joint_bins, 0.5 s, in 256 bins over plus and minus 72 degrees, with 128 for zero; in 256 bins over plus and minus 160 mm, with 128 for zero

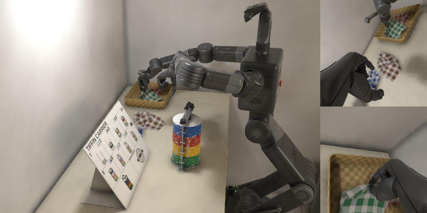R joints 88 10 -107 40 64 -59 73, 717 -167 80, 2 0 -100, 88 -48 2, 0, tips 12 39 123, 18 52 125, 6 45 63, -10 43 56, -22 42 51. L joints 124 51 -113 124 78 -56 54, 434 137 248, 0 0 -100, -91 42 0, 36, tips 15 -12 125, 15 -82 126, 6 -44 74, -10 -40 66, -21 -39 60. Torso joints 295. Base. Camera -140 1652 954, 34 -83 -44, -93 -38 0

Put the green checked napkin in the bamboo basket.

123 125 128 119 125 136 130 0 128 128 128 128 128 128 128 128 128 128 128 128 128 128 128 128 128 128 128 128 128 128 96 128 128 128 128 128 128 128 128 128 128 128 128 128 128 128 128 128 128 128
